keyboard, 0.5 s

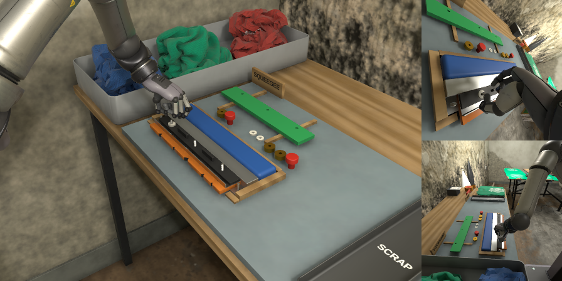R -104 521 855, 0 100 0, 93 0 -36, 13, tips 14 22 90, 14 57 92, 5 37 62, -8 34 55. Base. Camera 582, -2 57 82, 100 3 0

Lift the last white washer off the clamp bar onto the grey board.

> f9
